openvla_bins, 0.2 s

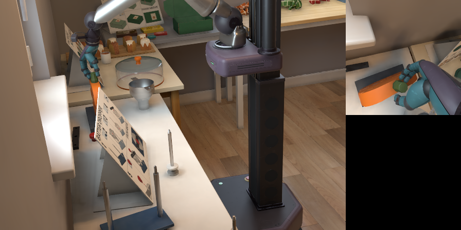R -340 -175 2074, 34 92 19, -70 11 71, 37, tips 15 21 125, 24 72 125, 7 73 126, -10 40 66, -22 39 60. Base. Camera 1668, -8 -90 -42

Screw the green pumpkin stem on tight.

128 128 128 122 53 93 89 128 132 127 128 126 128 128 126 127 128 128 128 128 128 128 128 128 128
